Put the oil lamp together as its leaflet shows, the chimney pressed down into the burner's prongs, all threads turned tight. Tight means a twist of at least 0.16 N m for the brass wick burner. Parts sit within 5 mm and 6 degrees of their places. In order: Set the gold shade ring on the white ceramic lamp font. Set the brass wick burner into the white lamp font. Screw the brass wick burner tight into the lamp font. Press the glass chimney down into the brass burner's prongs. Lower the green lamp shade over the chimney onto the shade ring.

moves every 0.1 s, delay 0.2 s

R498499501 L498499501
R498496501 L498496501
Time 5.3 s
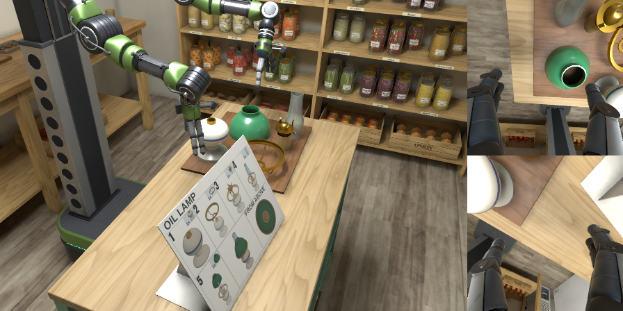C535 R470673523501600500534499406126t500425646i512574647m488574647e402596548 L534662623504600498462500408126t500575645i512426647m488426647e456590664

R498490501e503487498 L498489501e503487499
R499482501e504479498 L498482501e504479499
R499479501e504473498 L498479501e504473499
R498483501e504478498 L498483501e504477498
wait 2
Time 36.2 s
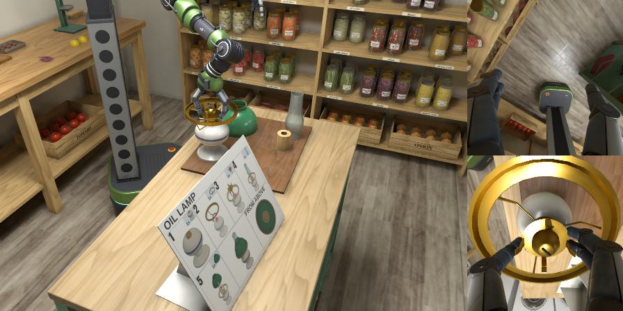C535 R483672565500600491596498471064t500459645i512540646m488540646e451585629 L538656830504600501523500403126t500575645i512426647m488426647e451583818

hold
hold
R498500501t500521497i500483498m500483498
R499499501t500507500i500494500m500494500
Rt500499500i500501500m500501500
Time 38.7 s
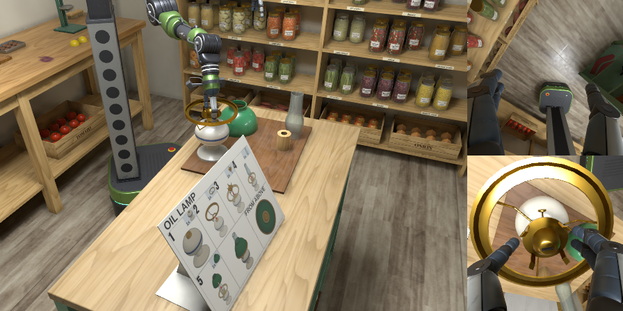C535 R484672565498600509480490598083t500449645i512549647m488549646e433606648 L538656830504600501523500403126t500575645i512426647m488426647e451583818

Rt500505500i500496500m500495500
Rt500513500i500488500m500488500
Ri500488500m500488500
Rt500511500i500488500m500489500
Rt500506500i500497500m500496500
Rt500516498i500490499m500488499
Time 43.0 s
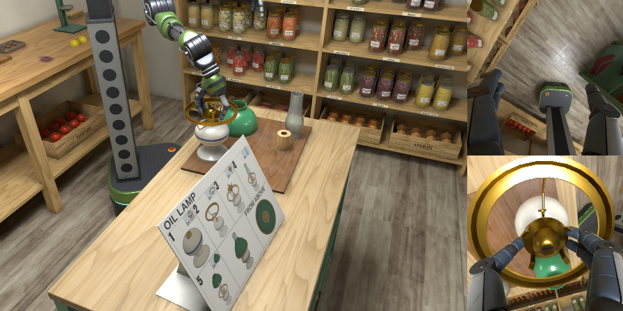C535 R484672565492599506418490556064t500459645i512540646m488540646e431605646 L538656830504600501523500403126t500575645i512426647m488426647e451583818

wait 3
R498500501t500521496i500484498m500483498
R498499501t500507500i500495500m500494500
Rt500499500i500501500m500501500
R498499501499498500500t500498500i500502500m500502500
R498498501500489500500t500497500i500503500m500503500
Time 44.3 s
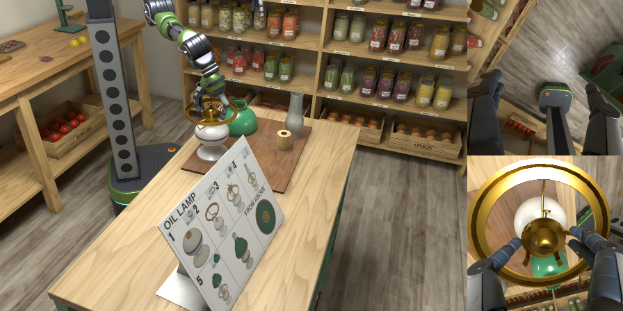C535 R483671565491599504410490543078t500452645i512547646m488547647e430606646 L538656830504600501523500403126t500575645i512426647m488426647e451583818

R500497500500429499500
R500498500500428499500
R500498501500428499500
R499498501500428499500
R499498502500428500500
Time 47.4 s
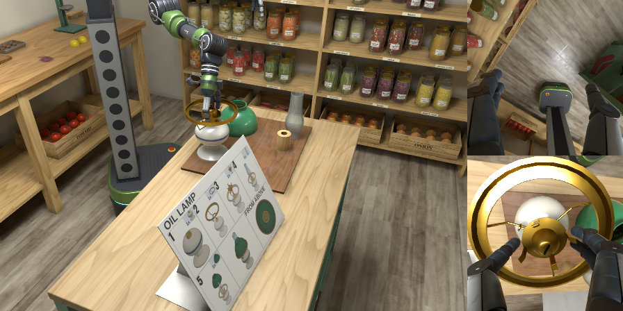C535 R483672565502600509522491597075t500454645i512546646m488545647e436604647 L538656830504600501523500403126t500575645i512426647m488426647e451583818

Rt500512499i500494500m500493500
Rt500522496i500486498m500485498
Rt500527494i500480497m500480497
hold
R499500502500506500500t500528493i500478496m500478496
R498501502500516500500t500528494
R498501503500530500500
R498502503500544500500
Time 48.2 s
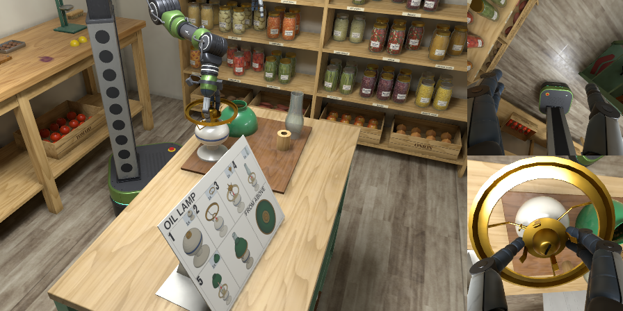C535 R483672565502600509523491597063t500460645i512540646m488540647e436604647 L538656830504600501523500403126t500575645i512426647m488426647e451582818

R499502503500555500500
R499502503501563500500
R499501503501567501500
R499501503501569501500
R499501502501569501500
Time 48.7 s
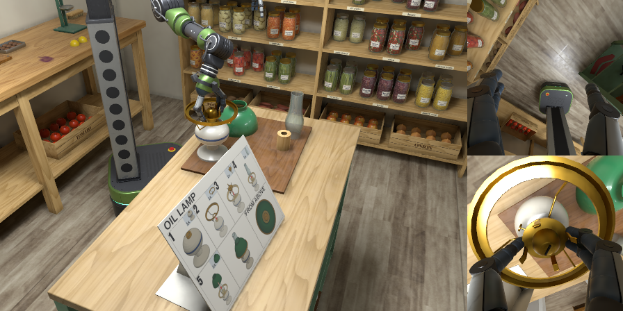C535 R483672565508599506575489565063t500460645i512540646m488540646e441599641 L538656830504600501523500403126t500575645i512426647m488426647e451582818

R499501502501569501500
R499501502501569501500
R500501502501569501500
R500501502501569501500
R500501502502569500500
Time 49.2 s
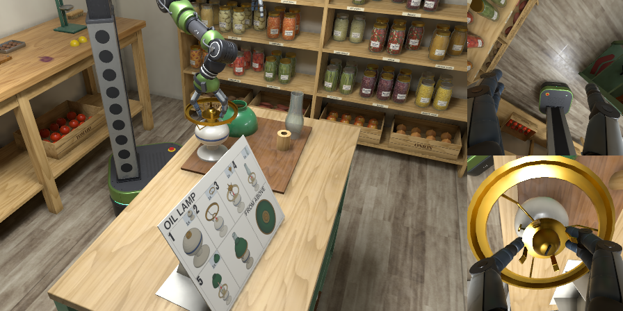C535 R483673565510599497596489473063t500460645i512540646m488540646e447587629 L537656830504600501523500403126t500575645i512426647m488426647e451582818

R499501501502569500500
R499501501501569500500
R499501501501569500500
R499501501501570500500
R499501501501570499500
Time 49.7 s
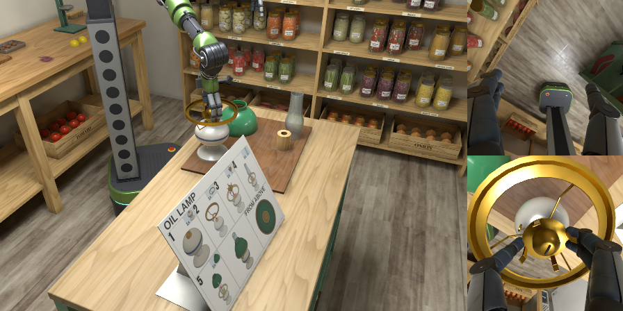C535 R483673566503600491530490405063t500460645i512540646m488540646e446581622 L537656830504600501523500403126t500575645i512426647m488426647e451582818

R499502500501569499500
R499502500501569499500
R499503500501569499500
R498503500501564499500
R498503501501555499500
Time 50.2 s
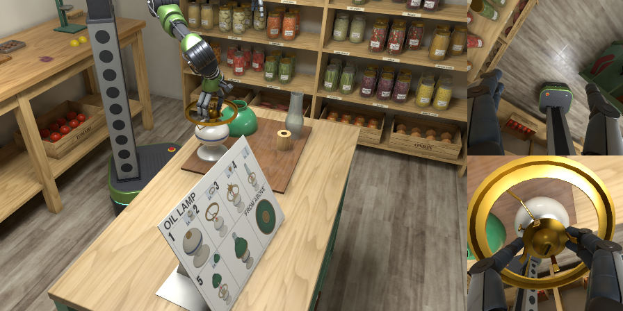C535 R484673566493599492437490423063t500460645i512540646m488540646e437593630 L538656830504600501523500403126t500575645i512426647m488426647e451583818

R498503501500545499500
R498504501500537499500
R498504501500533499500
R497503501500531499500
R497503501500530499500
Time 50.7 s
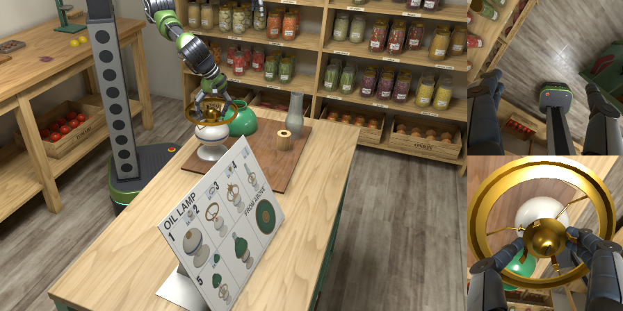C535 R484673565490600499401490489063t500460645i512540646m488540646e432601639 L538656830504600501523500403126t500575645i512426647m488426647e451583818

R497503501500528499500
R498503501500523499500
R498503502
hold
hold
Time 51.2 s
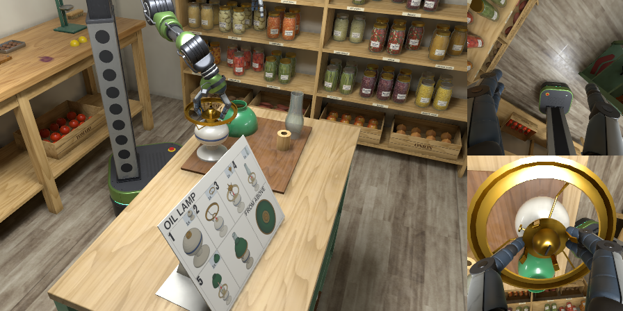C535 R483673565491600503405491528063t500460645i512540646m488540646e431604644 L538656830504600501523500403126t500575645i512426647m488426647e451582818

hold
R499501502t500521496i500483498m500483498
R499499502t500507500i500494500m500494500
Rt500499500i500501500m500501500
R499498501t500498500i500502500m500502500
R499491501500502500500t500497500i500503500m500503500
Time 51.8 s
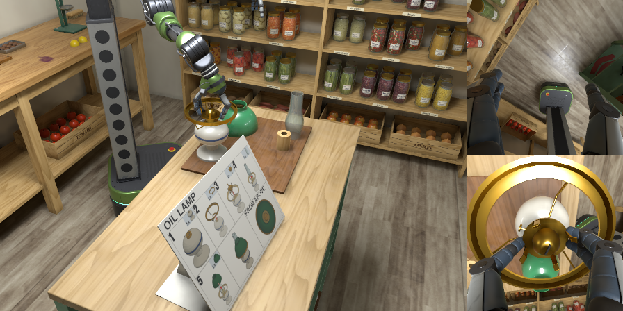C535 R483673565491600503406491533064t500459645i512540646m488541646e430605644 L538656830504600501523500403126t500575645i512426647m488426647e451582818

R499481501t500496500i500503500m500504500
R501472502500500499500t500491500i500508500m500508500
R504467504499498499500i500507500m500506500
R516467509498493497500t500495500
R530469515496487495500
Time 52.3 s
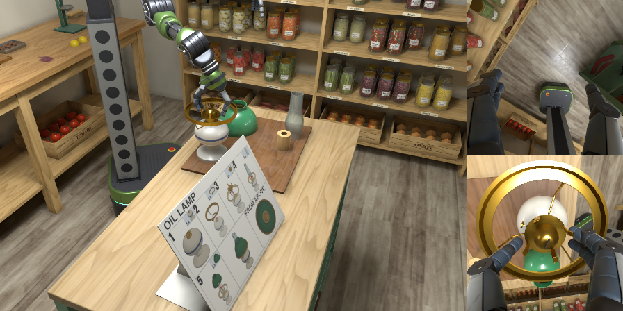C535 R484668565492600504406491534075t500454645i512546646m488546647e430605645 L538656830504600501523500403126t500575645i512426647m488426647e451582818

R545473522493479492500
R555477526488474490500
R560485528483471489500
R561494530479471487500
R559505534476472487500
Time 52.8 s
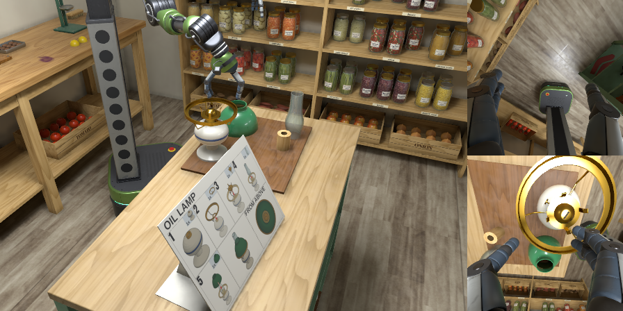C535 R497656571500600495401500514084t500449645i512550646m488549647e432606649 L538656830504600501523500403126t500575645i512426647m488426647e451582818

R556512538475473486500
R554516542476475487500
R553516545477477488500
R555514546477479491500
R556512545477480493500
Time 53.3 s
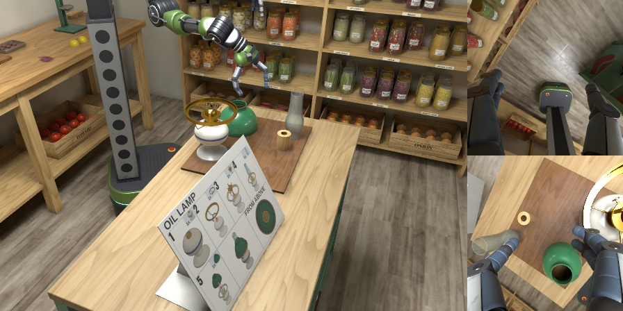C535 R523658585525591467406515471084t500449645i512550646m488549647e432610660 L538656830504600501523500403126t500575645i512426647m488426647e451583818

R556511541477482494500
R553511536477484495500
R544510527479488497500
R533509518483492498500
R519505509489495499500
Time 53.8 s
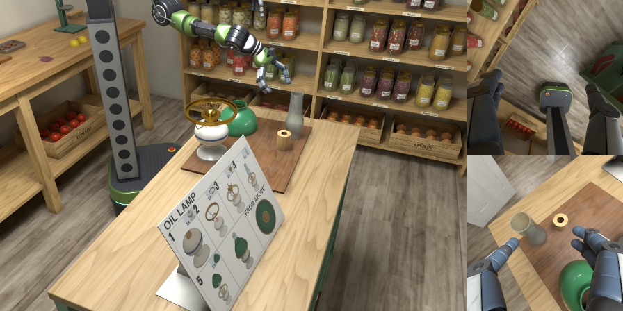C535 R547663602545574450420509441084t500449645i512550646m488549647e436611667 L538656830504600501523500403126t500575645i512426647m488426647e451583818

R508502504
R502499501
R499499501500500500500
hold
hold
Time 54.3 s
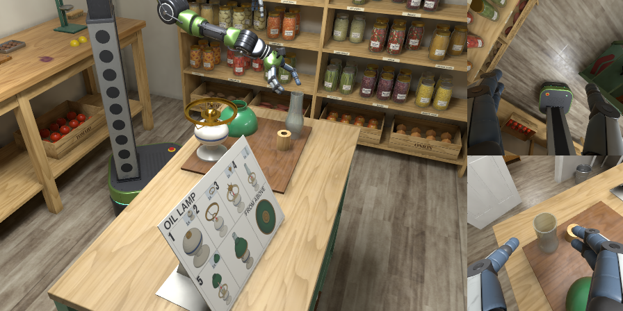C535 R557665607551564442425500434084t500449645i512550646m488549647e441610668 L538656830504600501523500403126t500575645i512426647m488426647e451583818

R499499500
R500501498t500506500i500494500m500495500
R502504496
R505508492t500506500m500495500
R509513488t500505500i500495500m500495500
R511515485t500505500i500497500m500497500
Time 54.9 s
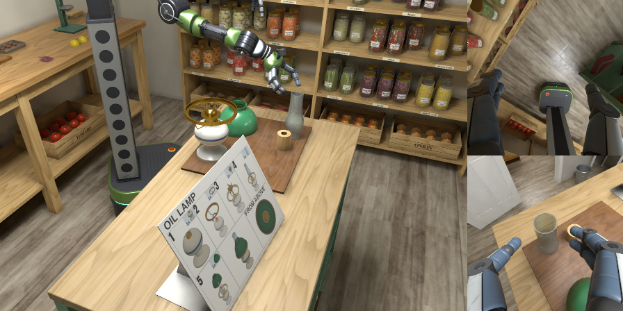C535 R557666606550564442424500435075t500454645i512546646m488546647e442609667 L538656830504600501523500403126t500575645i512426647m488426647e451583818

R512516484t500513500i500490500m500491500
R511514487t500504500i500497500m500497500
R508511489t500498500i500499500m500499500
R505507493m500502500
Ri500502500
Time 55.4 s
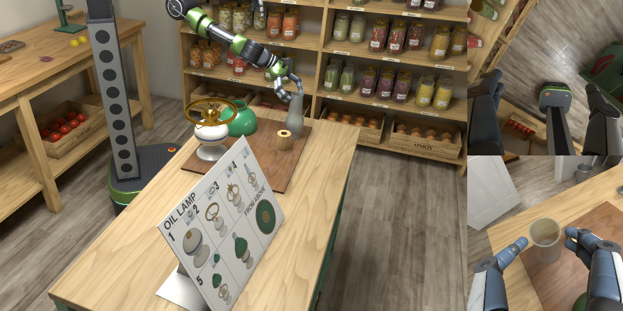C535 R563673600550564442424501435058t500463645i512539646m488539647e451603661 L538656830504600501523500403126t500575645i512426647m488426647e451583818

hold
hold
hold
R497497502t500505500i500496500m500496500
Rt500512500i500488500m500488500
Rt500512500i500488500m500488500
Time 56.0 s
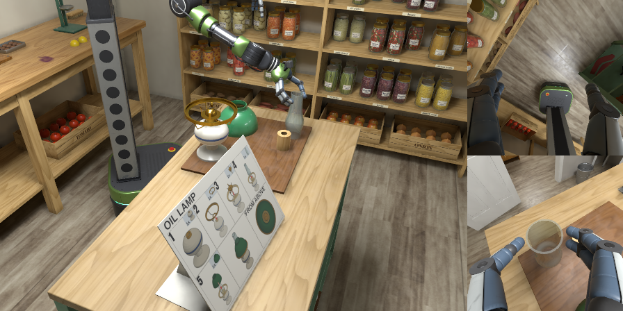C535 R564675599550564442424501435065t500458645i512541646m488540647e455600658 L538656830504600501523500403126t500575645i512426647m488426647e451583818

Rt500512500i500488500m500488500
R498498501t500503500i500498500m500498500
Rt500514496i500490498m500489497
Rt500527490i500481494m500479493
Rt500533485i500474491m500473490
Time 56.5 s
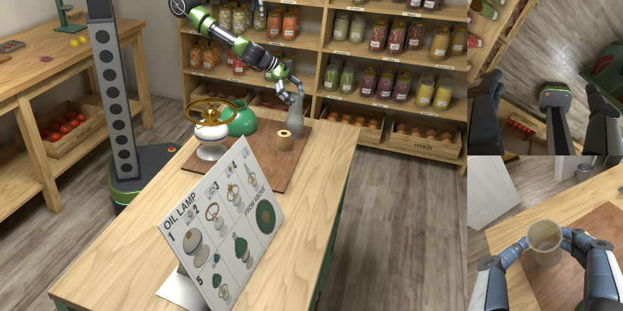C535 R563674599550564442424501435044t500469646i512530647m488530647e454601659 L538656830504600501523500403126t500575645i512426647m488426647e451583818

Rt500531487m500473491
R498496501t500532486i500473491m500471490
R498488501t500531487m500470490
R497478500
R490463495500498499500
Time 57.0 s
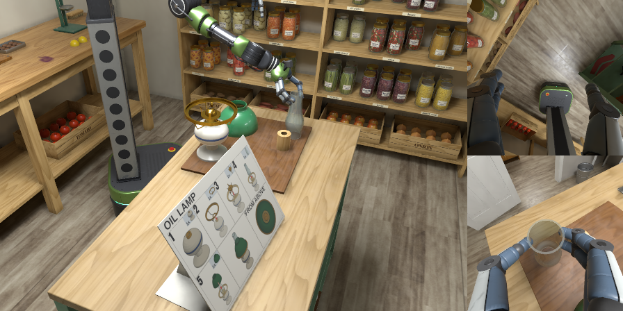C535 R563674599550564442424500435040t500472644i512529646m488530646e454601659 L538656830504600501523500403126t500575645i512426647m488426647e451583818

R480450489501497499500
R468443482501496499500
R459440478500496500500
R453442475
R451444473499498501500
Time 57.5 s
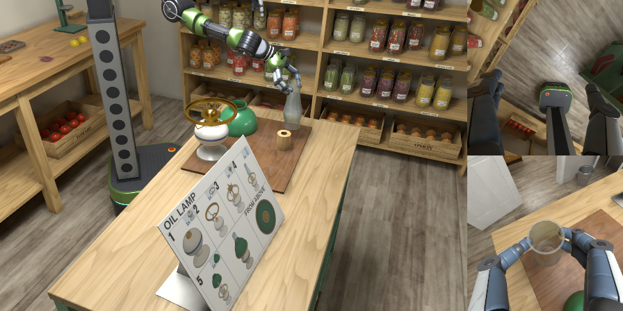C535 R559660596553565445426502432040t500472644i512529646m488530646e445606661 L538656830504600501523500403126t500575645i512426647m488426647e451583818

R449447472499500501500
R447449472499501500500
R444451472499503499500
R442454473499504499500
R439458473499505499500
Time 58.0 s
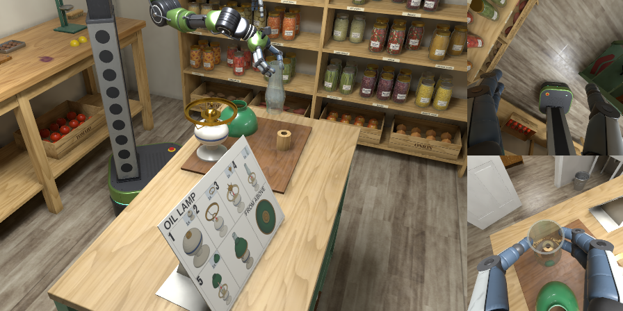C535 R538637584553565445428501431040t500472644i512529646m488530646e433611662 L538656830504600501523500403126t500575645i512426647m488426647e451583818

R436464473500506500500
R433473473501507501500
R431483474502509503500
R431495477504510505500
R434503480505510506500
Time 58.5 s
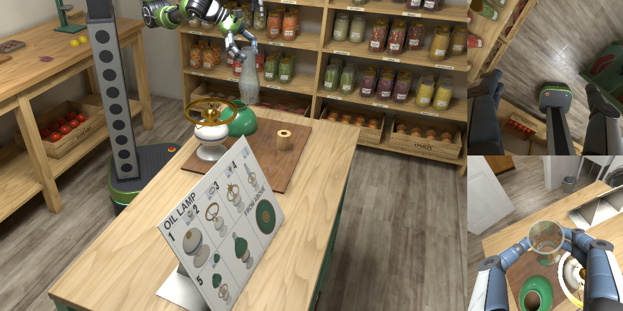C535 R513621573550564441423501436040t500472644i512529646m488530646e425612661 L538656830504600501523500403126t500575645i512426647m488426647e451583818

R445507484506509506500
R458507489505507506500
R475505494
hold
hold
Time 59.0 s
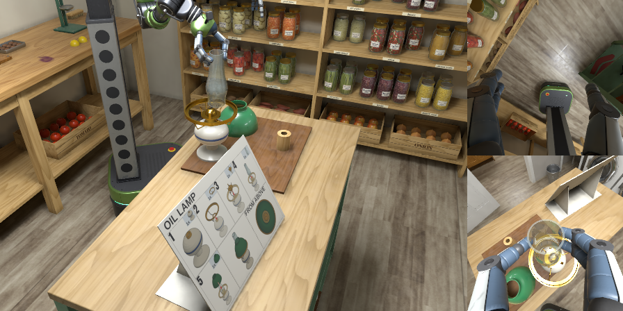C535 R488621564537571441416499446040t500472644i512529646m488530646e419613661 L538656830504600501523500403126t500575645i512426647m488426647e451582818

R498499501
hold
hold
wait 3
R501500500502500502500
R502502499502500503500
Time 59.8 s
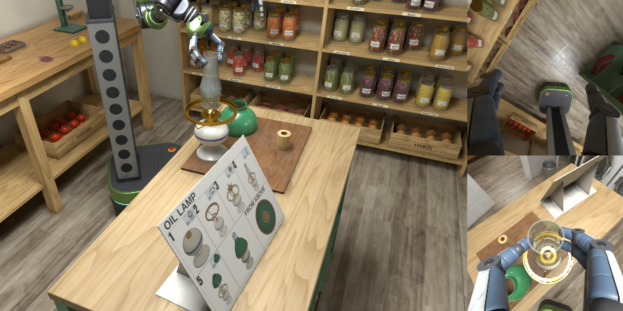C535 R485622563535573441415498448040t500472644i512529646m488530646e419613661 L538656830504600501523500403126t500575645i512426647m488426647e451582818

R502506499502500503500
R500510500
R499510501
R499509501
R501505498
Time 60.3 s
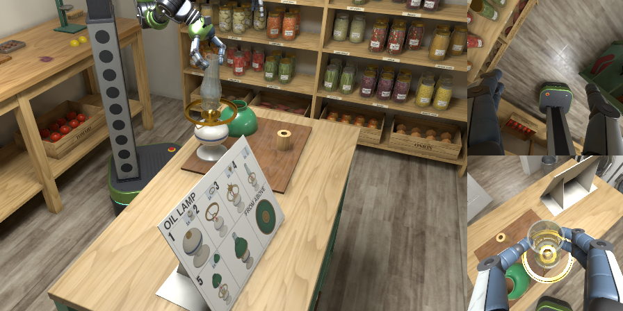C535 R486625563532575442415496447040t500472644i512529646m488530646e420613659 L538656830504600501523500403126t500575645i512426647m488426647e451582818

R503502496
R502502497499500499500
R498503502497500497500
R491505509495500495500t500531488i500472490
R487505513494500494500
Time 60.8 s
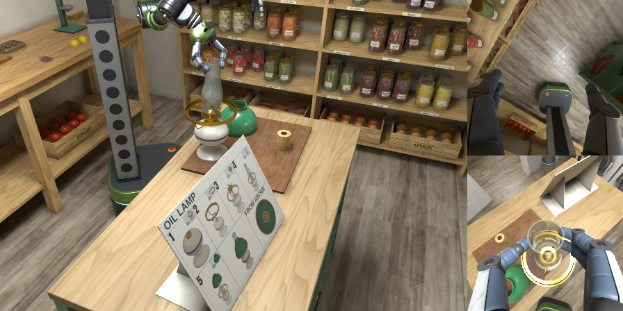C535 R487628562533575442415496447040t500472644i512529646m488530646e420613659 L538656830504600501523500403126t500575645i512426647m488426647e451582818

R488503512495500495500
hold
hold
hold
hold
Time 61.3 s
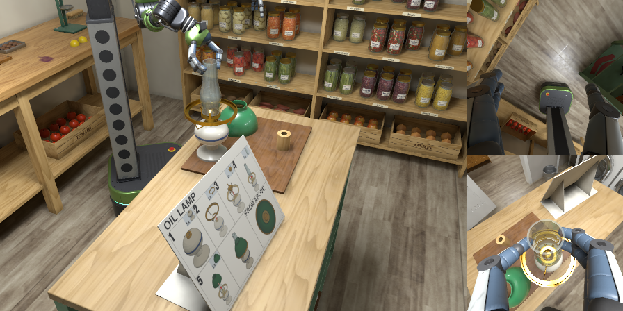C535 R483629565537569438415498448040t500472644i512529646m488530646e416615667 L537656830504600501523500403126t500575645i512426647m488426647e451582818

hold
R499499501
R499499501
hold
hold
hold
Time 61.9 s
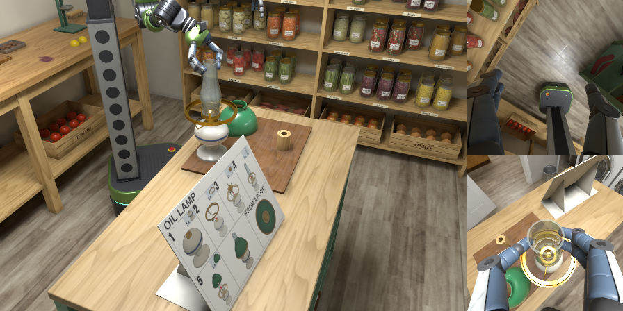C535 R484630565537569438415498448040t500472644i512529646m488530646e416615667 L538656830504600501523500403126t500575645i512426647m488426647e451582818

R497502503499500499500
R495505505498500498500
R495506505
R496506502
R498506501
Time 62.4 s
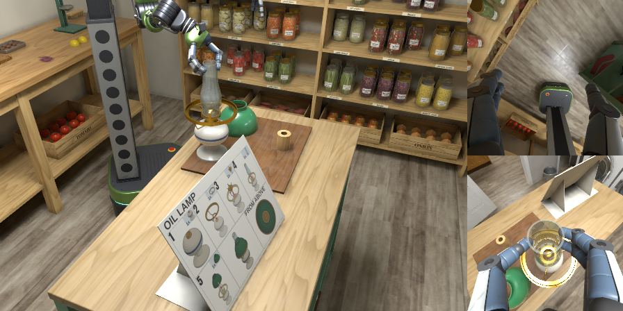C535 R483631566538568437415499448040t500472644i512529646m488530646e415615668 L538656830504600501523500403126t500575645i512426647m488426647e451582818

R499506499
R500508499
R500510498
R500511498
R500512498
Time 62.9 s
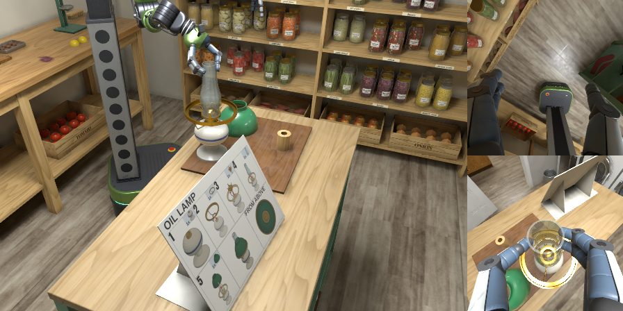C535 R483632566539566436415499448040t500472644i512529646m488530646e415616670 L537656831504600501523500403126t500575645i512426647m488426647e451582818

R500512498
R500511499t500532486i500473491m500472491
R500508499
R499504500
R499501500
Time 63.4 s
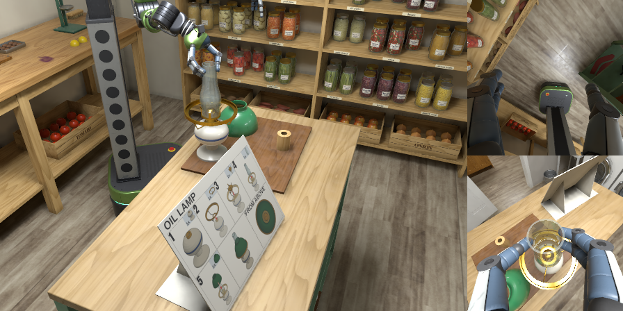C535 R483632566539566435415499448040t500472644i512529646m488530646e415616670 L537656831504600501523500403126t500575645i512426647m488426647e451582818

R498499501
R498498501
R498497501
hold
hold
